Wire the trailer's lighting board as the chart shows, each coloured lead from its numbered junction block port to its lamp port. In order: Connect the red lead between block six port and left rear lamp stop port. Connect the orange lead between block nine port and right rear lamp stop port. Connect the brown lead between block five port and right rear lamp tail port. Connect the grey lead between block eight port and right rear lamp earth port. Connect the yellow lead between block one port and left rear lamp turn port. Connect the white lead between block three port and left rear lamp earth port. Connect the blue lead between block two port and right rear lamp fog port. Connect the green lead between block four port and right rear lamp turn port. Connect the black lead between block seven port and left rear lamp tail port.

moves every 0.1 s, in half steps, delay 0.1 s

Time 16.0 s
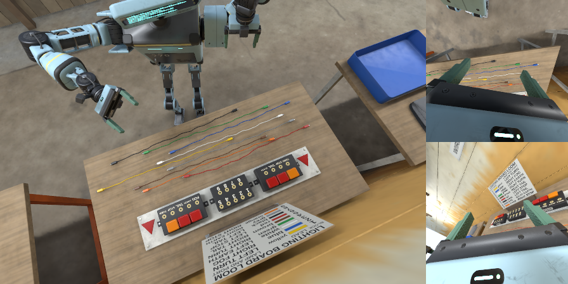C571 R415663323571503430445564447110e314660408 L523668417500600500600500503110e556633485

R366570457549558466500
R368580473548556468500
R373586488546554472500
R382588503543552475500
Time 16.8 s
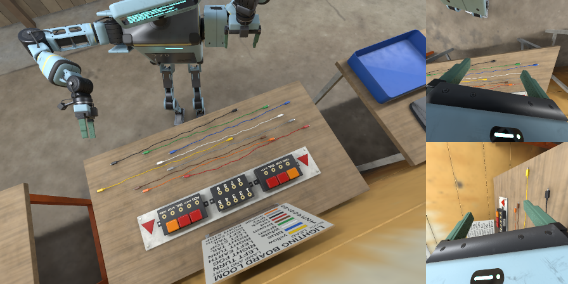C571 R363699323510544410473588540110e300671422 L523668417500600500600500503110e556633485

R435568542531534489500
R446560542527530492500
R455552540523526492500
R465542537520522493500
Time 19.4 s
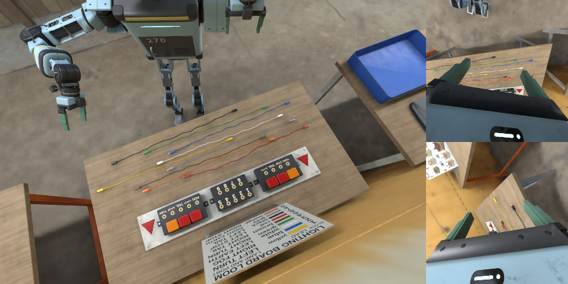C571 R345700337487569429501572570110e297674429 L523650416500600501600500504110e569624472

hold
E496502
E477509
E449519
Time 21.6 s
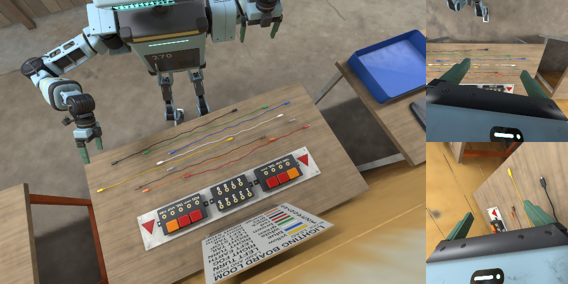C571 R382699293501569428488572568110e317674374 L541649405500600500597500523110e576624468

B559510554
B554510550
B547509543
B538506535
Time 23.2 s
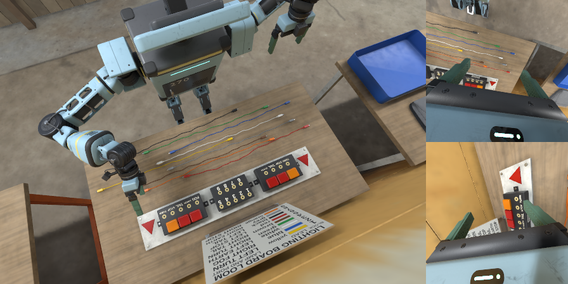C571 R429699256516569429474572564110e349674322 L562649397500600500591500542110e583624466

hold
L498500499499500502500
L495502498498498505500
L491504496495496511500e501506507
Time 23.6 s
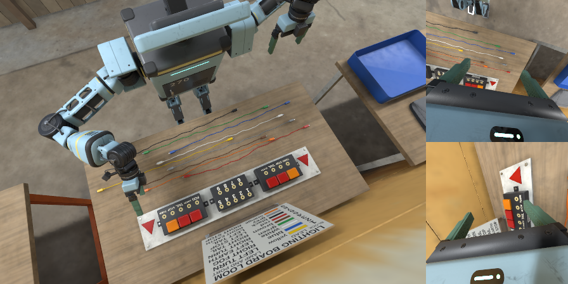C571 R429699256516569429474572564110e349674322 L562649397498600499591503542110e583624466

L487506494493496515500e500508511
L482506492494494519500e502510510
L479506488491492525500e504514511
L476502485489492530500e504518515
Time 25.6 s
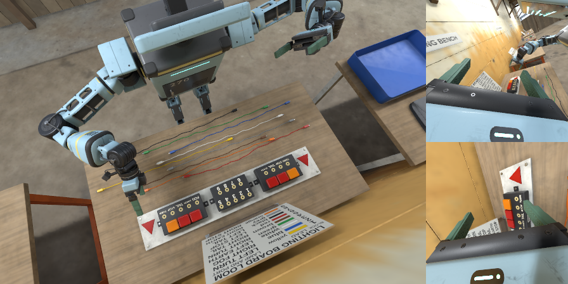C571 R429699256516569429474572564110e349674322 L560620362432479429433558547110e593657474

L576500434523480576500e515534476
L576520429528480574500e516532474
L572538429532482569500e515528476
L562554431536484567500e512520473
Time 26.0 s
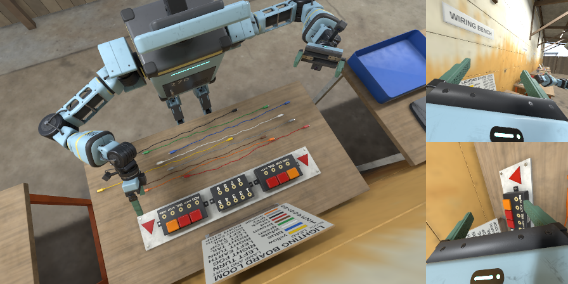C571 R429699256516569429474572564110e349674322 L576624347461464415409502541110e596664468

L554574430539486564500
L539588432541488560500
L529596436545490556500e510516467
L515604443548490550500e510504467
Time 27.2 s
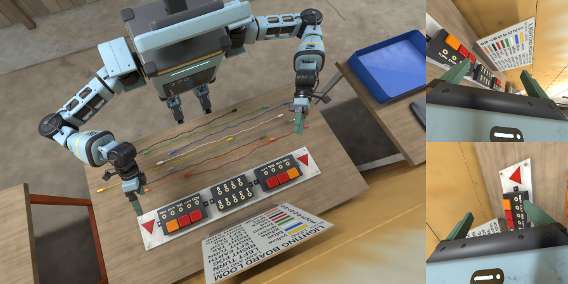C571 R429699256516569429474572564110e349674322 L578688324487542410455417467110e601667449

L476568515535498514500e503492479
L478554519530498511500e501492483
L480546520526498510500e500494485
L484538517524498506500e501494487
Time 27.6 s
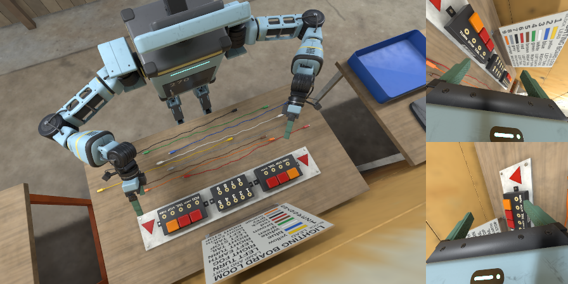C571 R429699256516569429474572564110e349674322 L573701328483561422464423447110e602666445

L487528514517500506500e499494487
L491522511514500504500e501496494
L497514507508500501500
L498506504504500502500
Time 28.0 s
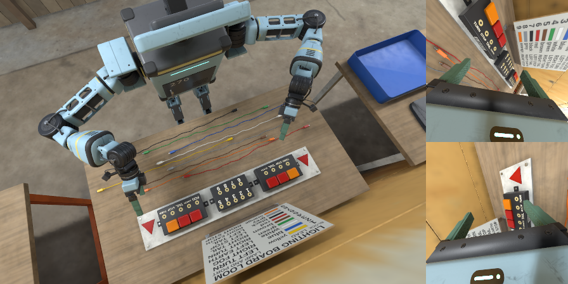C571 R429699256516569429474572564110e349674322 L571706330482568429466428439110e602665444

hold
hold
R505506504501502503460 L506504501502496496460
R512512508504502506460 L512510503504492495460
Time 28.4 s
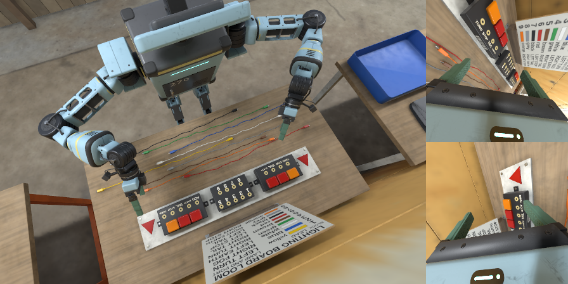C571 R429700256515569429474572565102e349674321 L572707330483569430466429438103e602665443

R520518514507504510460 L518516508508488493460
R527524519509506515460 L525522513512484488460
R535532525510508518460 L530528516516478485460
R538536528511510520461 L536530517518474484460
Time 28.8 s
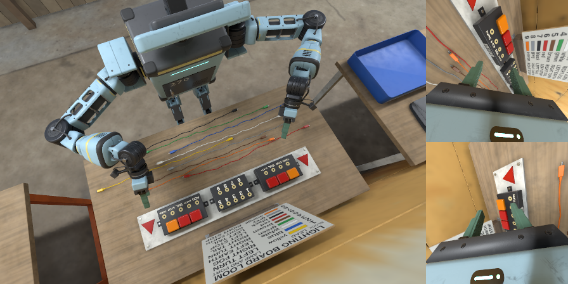C571 R435705260505574433470565570044e358677315 L577711333498576435469437428046e602665442

R540534529512510523500 L538530517518474484500
R541530530513510524500 L539528520518474484500
R542530532514510522500 L538524522519474482500
R542528532512510521500e579496470 L538520522519474482500
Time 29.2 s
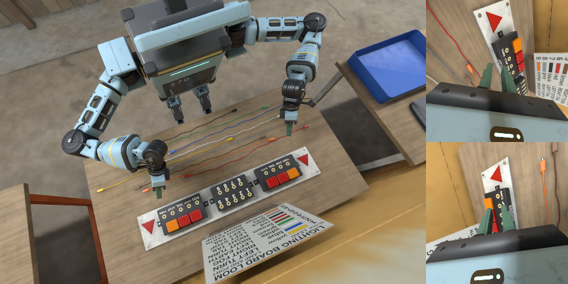C571 R443712267487580441466552578020e375680307 L586717338520583448478452415020e602665438

R542524532512510523500e579476472 L538516522519472482500
R542520532512510523500e581468475 L540514523519472482500e499488469
R544520533512510521500e583468481 L540514523519474482500
R544518533512512521500e585466486 L540510523518474484500
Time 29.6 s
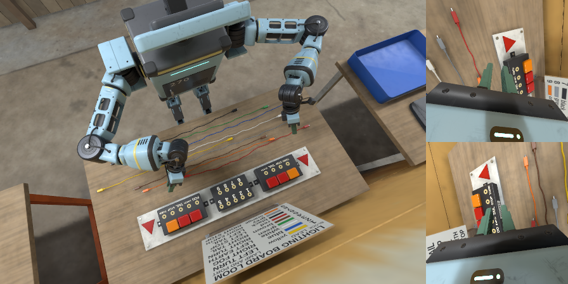C571 R453717274469581450464539585020e393674301 L594721343540585466491467406020e602663432

R544518533512512521500e587466491 L539510524518474484500
R543518535512510521500e587468498 L538512524519474482500
R543520535512510521500e586472504 L538514524519472482500
R542522532512510521500e588476509 L538516524519472482500
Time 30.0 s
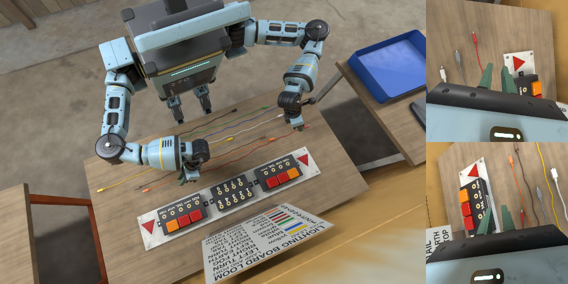C571 R462722282452578460466525591020e413667301 L603723348556582488507480402020e601662425

R541528530513510519500e592484515 L535524525519474482500
R541534530513510519500e589490521 L533530524518474484500
R538544528512510521500e591500528 L530540520518474484500
R533556528512510521500e589516532 L528552521519474482500
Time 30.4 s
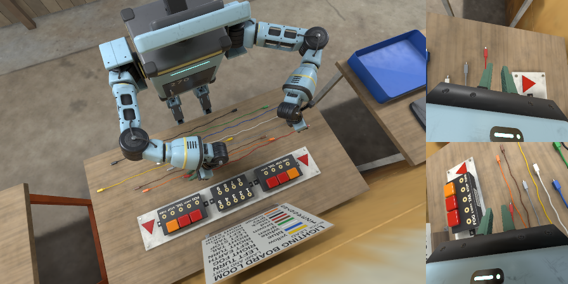C571 R471730288436572472471511595020e433665305 L610730353566574512525493404020e600665416

R529558522510508518500e578518535 L523554517516478485500
R523556517508506512500e568522533 L518554515514482489500
R517538512505504509500e548524526 L513540510510486492500
R509528509504502506500e529526518 L507528508507490494500
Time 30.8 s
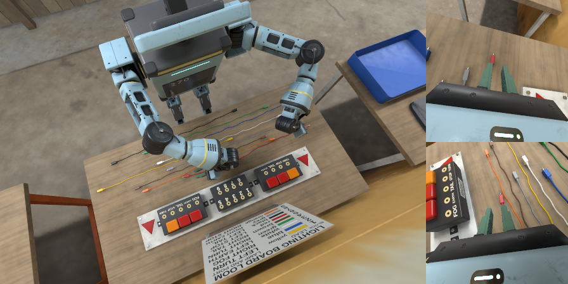C571 R476741293427565480475502597020e448670313 L615741356570566529539500408020e597671407

R505514504503502503500 L504512502
L500504500501500498500
hold
hold
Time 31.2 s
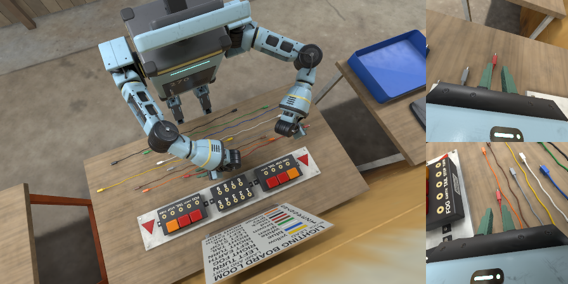C571 R477743293426564482476500597020e450672314 L615743357570564531540500408020e596672405

R486504498 L506504505
R470510498 L517510512
R458514496 L523516517
R450518495 L527520519499502502500
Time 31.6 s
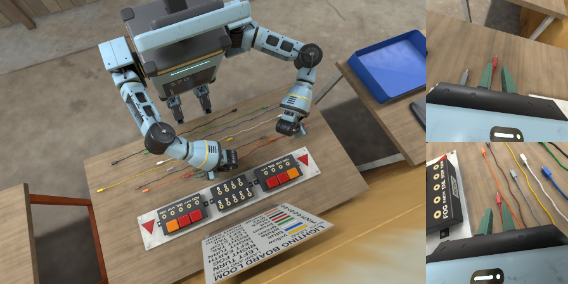C571 R471745293426564481476500597020e445672311 L618745359570564531540500408020e597672408

R452522494 L525524518
R463522494 L521524512498502499500
R477518496 L515520507
R490514498 L507516503500500500500
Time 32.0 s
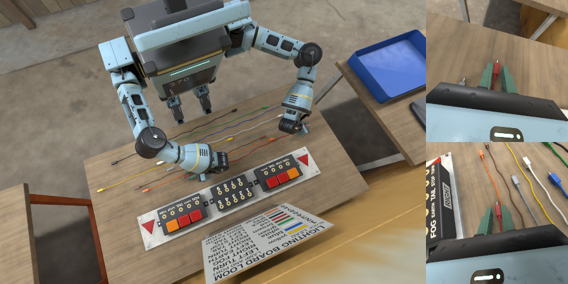C571 R463749292426564481476500597020e438673308 L623749362571564530539500408020e598674411

R498510499 L502512501
R500508500 L500508500
hold
hold
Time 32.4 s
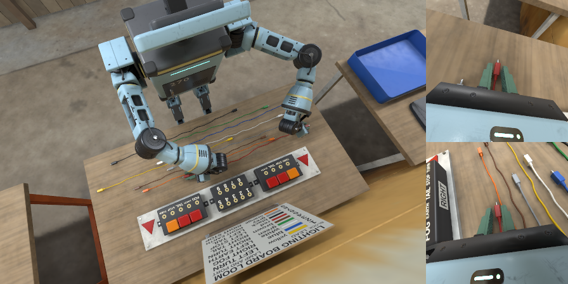C571 R463751291426564482476500597020e438674308 L623751362570564530539500408020e598675410

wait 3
L498502499
L498506499
L501508498
L500500500
hold
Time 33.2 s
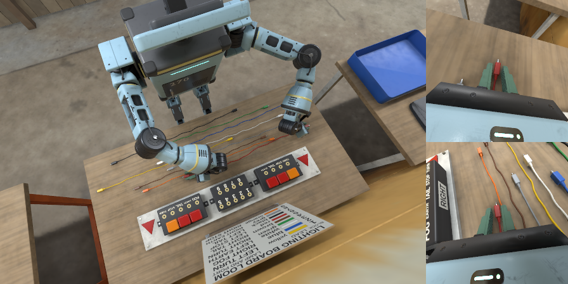C571 R463751292426564482476500597020e438674308 L623751362571564530539500408020e597675410

hold
hold
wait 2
R500500500500500500480 L500500500500500500480
hold
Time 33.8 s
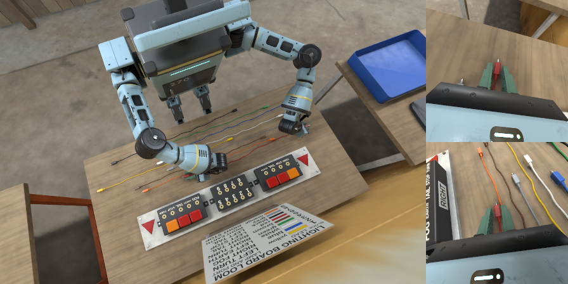C571 R463751292426564482476500597020e438674308 L623751362570564530539500408019e598675410

hold
R501500498
R501492498499500497500 L501492498499500502500
R502478501500500496500 L498480499496500505500
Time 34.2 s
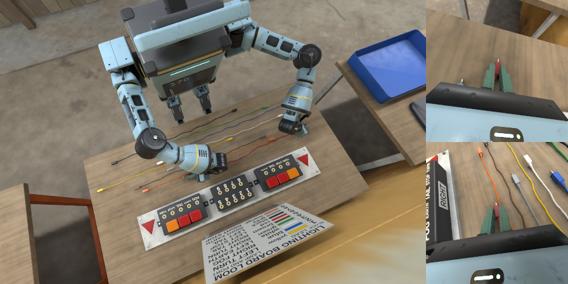C571 R463750291426564482476500597011e438673308 L623751362570564530539500408011e598675410

R504458502500500489500 L495460498492500507500
R507440503498500484500 L490442498489500510500
R516428509495502478500 L479428493481500513500
R528422515489502471500e466434493 L463422485473500516500
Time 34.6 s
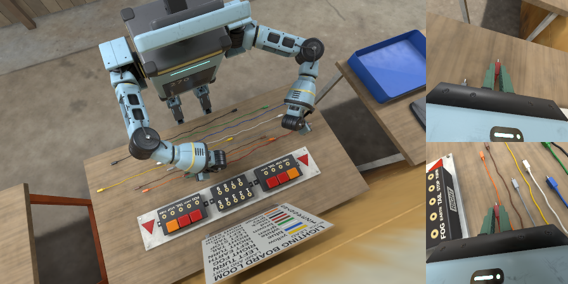C571 R464740292433571481476504597011e431664305 L621741361566571525539495408011e600669418

R538422517484500467500e470434498 L452422480468500516500
R544428520484500467500e471444500 L446430478467498516500
R545442522484500467500e479458502 L445442477465498515500
R546450521483502466500e485462504 L443448476465500515500
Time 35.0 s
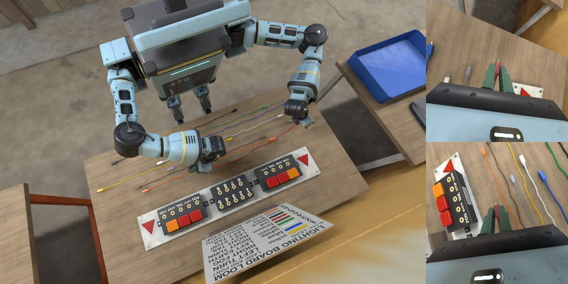C571 R473723296453583472479520596011e425651305 L610725357557582506541477412011e602664427

R549460522483502466500 L443458476465500515500
R551466523484500467500 L443468476465498515500
R551474523484500467500 L441476475465498515500
R552480521484500467500 L439482475467498516500
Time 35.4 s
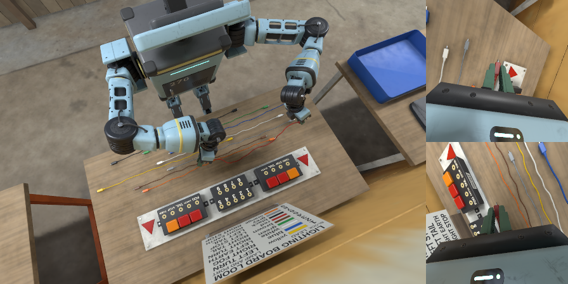C571 R483715301475589461487537592011e424646306 L598716351548586483546459421011e602663432

R553486518485502465500 L443486472466498517500
R551490512488502464500 L450488469467498520500e501498513
R550492505490502465500 L457490465469498521500
R549494498492504465500 L464492459468496523500
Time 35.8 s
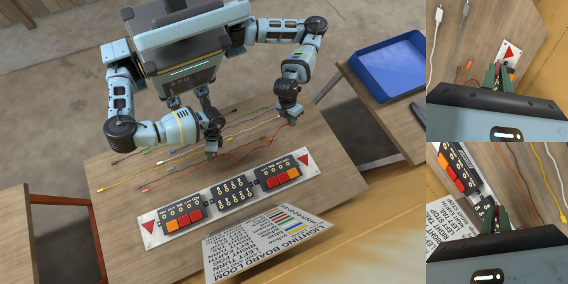C571 R495712305499588452500548588011e425646306 L586713345537585461554447434011e602663434

R548496491494504464500 L471496456471494524500
R547496484496506465500 L479494453473492525500
R545498479498508466500e492514494 L483496451474490528500
R543500473500508465500e490518493 L488496449476490529500
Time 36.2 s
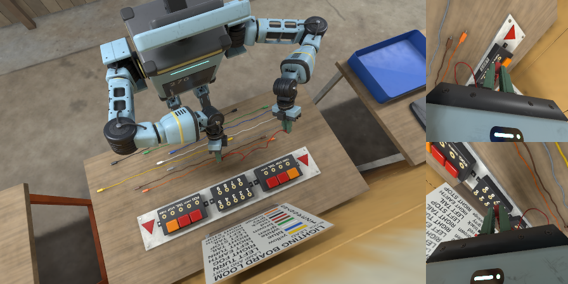C571 R506711303519583448518549585011e424649305 L580712335524580445567445450011e602666433

R541500468502508466500 L493498447478488529500
R540500465504510467500 L496500446480486530500
R540504465506512468500 L499502445484486530500
R540506465508512468500 L499504445486484531500
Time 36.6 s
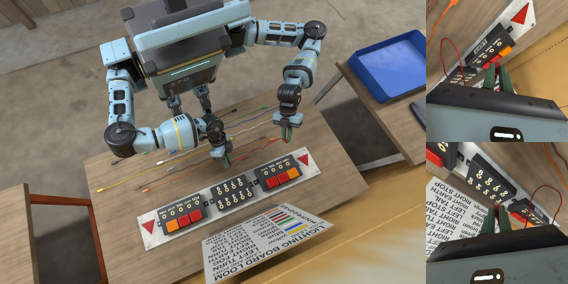C571 R515711296536578448536540585011e422656303 L578712323512575435583456466011e602668429

R540510465511512470500 L500508447488484532500e496506470
R537514466513514471500 L502514448491484533500
R533524467518514475500 L503522451498484534500
R529536469522512479500e504536500 L505536456505484533500
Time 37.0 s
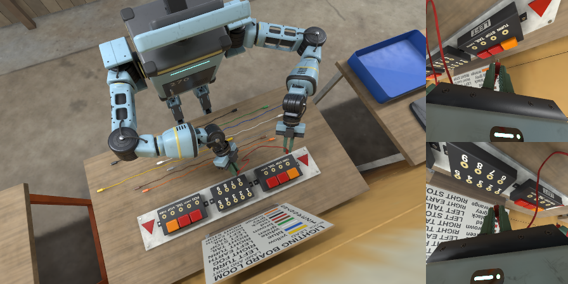C571 R524714288547573451552522583011e422665302 L579714311503572430595477480011e601671421

R523548473524510485500e506536501 L506546463508486530500
R517556477522508490500e508540501 L504554471511490525500
R511554485516506494500e507538503 L504554482509492515500
R504542495e503526503 L501542492504496506500
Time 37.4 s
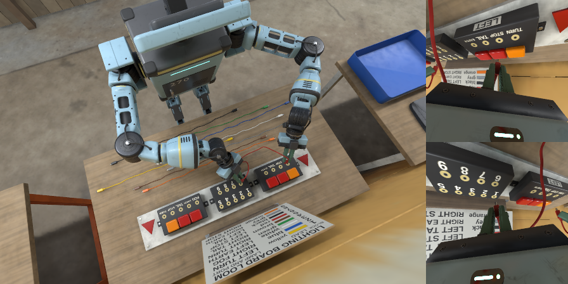C571 R528725282551576461559502581011e424673303 L579725303494576435599498488011e599675414

R500526500 L500528500
R499512502500500500500
hold
R500500500
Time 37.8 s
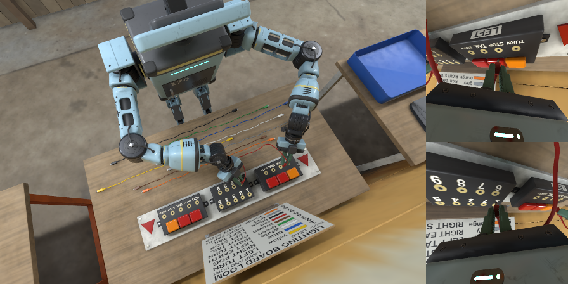C571 R529730282552576462559500580011e424675303 L579730303493576436599500489011e598676413

hold
hold
hold
hold
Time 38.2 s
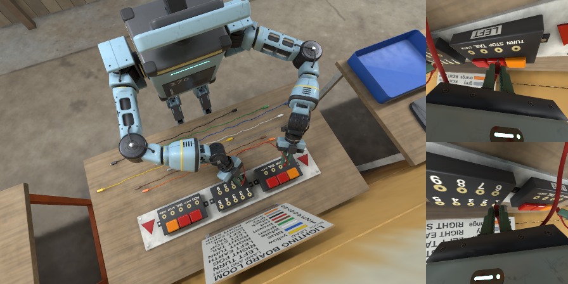C571 R529730282552577462559500580011e424675303 L579730303493576436599500489011e598676413

hold
R501510503 L497510501
R501520503 L495522502
R501524503 L495524502
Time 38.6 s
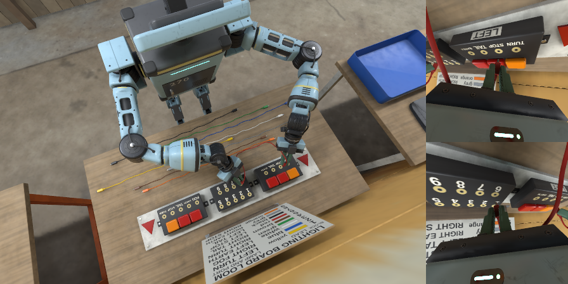C571 R529732283552577462559500580011e425676303 L579732303493577436599500489011e598677413

R500520500 L497520501
R500516500 L500518500
R500516500 L502516501
R500520500 L500518500
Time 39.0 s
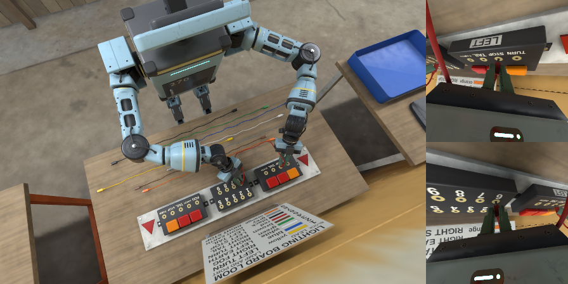C571 R529735283552577462559500580011e425678304 L579736303493576436599500489011e598679413

R500526500 L500526500
R500532500 L500532500
R501536498 L500536500
R501534498 L500536500
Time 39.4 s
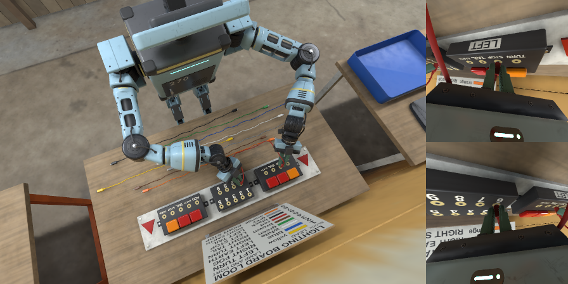C571 R529738283553575460560500580011e425681304 L579738303494575434599499489011e598680413

R500526500 L500526500
R500518500 L500518500
R500510500e505492498 L500510500
R500502500 L500502500
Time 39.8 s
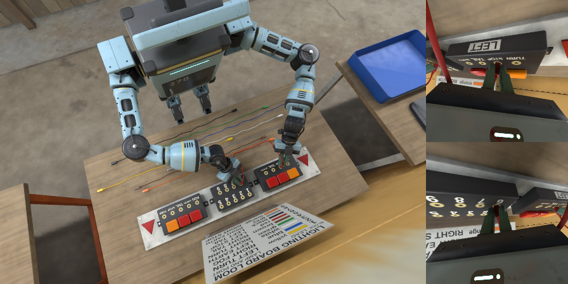C571 R529738283553575461559500580011e425680304 L579738303493575435599500489011e598680413

R500498500 L500498500
R500496500 L500496500
hold
hold
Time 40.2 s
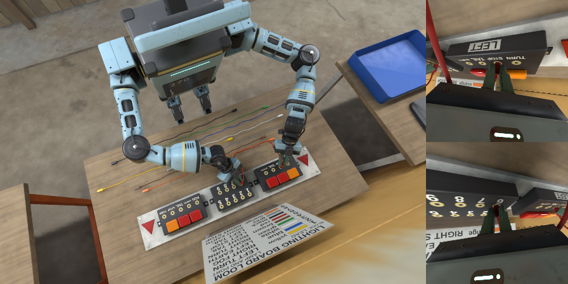C571 R529738283552577462559500580011e425679304 L579738303493577436599500489011e598680413

R500496500500500500510 L499496502500500500510
R500496500500500500509 L499496502500500500509
hold
L501504503500500500500
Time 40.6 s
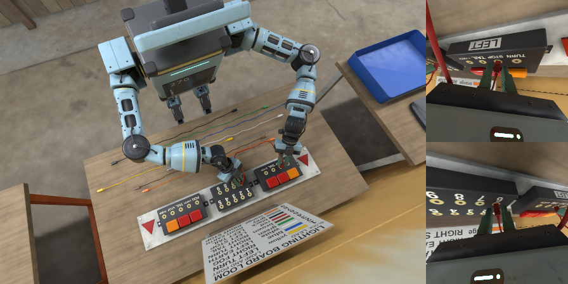C571 R529737283552577462559500580020e425679304 L579737303493576436599500489020e598680413

R497498503 L502498505e502492505
R490486508 L501486513e505486513
R477470516 L502470525
R467456525501498503500 L502456538503502497500
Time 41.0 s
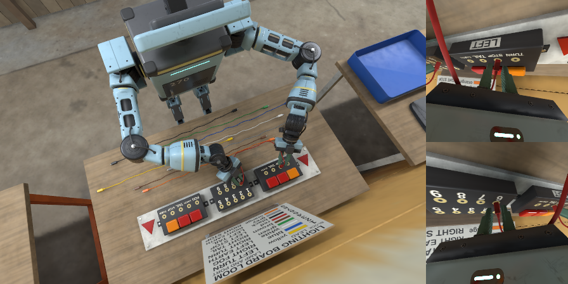C571 R527733285552577462559500580020e422677303 L579734306493576436599500489020e599677416

R461442528501494512500 L499440546510506492500
R454434530503488523500 L492434547517512486500
R453436527504484530500e488430497 L487436543523518482500
R455444521505484533500 L486444535527518479500
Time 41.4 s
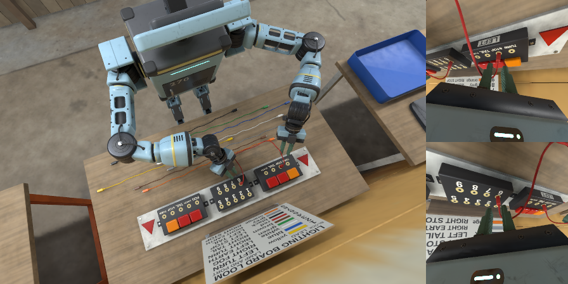C571 R517720291543584466552507585020e417665301 L578720316496584445598492480020e601670421

R454456514507484534500 L487456529528518477500e495460473
R449466510507484534500 L487466525527518479500e492462470
R445478506505484533500 L487478523527518479500
R440486501505484533500 L488488521527518479500
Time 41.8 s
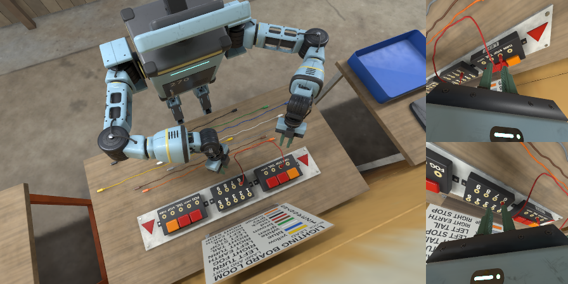C571 R505712293524593473539516591020e415656302 L575712322504593463592482465020e599662415

R435494497507484534500 L488494521527518479500
R433498494504484535500 L489496519527518479500
R430502490505484533500e486482502 L488502517528518477500
R428504489505484533500 L488504517526518477500
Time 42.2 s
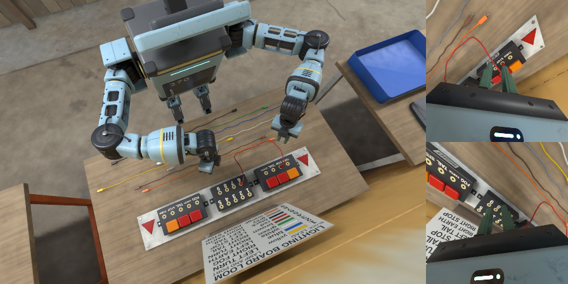C571 R491711291503598478522521595020e412652302 L573711327516597482582477448020e596658407

R426506489505484533500 L488506517525516478500
R426510488505484533500 L490512517527516479500
R427510487503484532500 L492510514525518478500
R425514486502484534500 L492512514525518478500
